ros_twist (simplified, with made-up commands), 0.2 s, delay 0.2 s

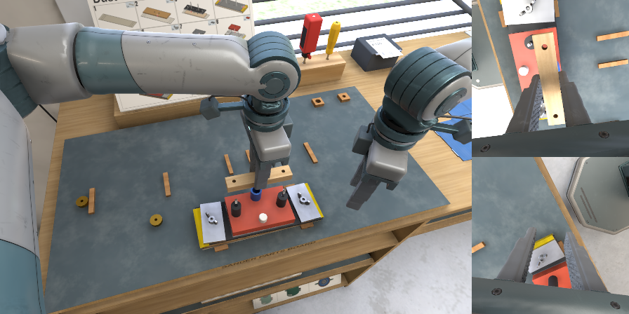R 373 -177 149, -1 0 -100, -80 61 1, 42. L 459 -4 148, 0 0 -100, 100 -3 0, 25. Base. Camera 161 124 632, 59 -16 -79, -26 -96 0

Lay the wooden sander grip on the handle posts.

right_twist: {linear: {x: 0.000, y: 0.000, z: 0.000}, angular: {x: 0.00, y: 0.00, z: 0.00}}
right_gripper: {position: 0.042}
left_twist: {linear: {x: -0.014, y: 0.006, z: -0.008}, angular: {x: 0.00, y: 0.00, z: 0.00}}
left_gripper: {position: 0.014}
cmd_vel: {linear: {x: 0.000, y: 0.000}, angular: {z: 0.00}}
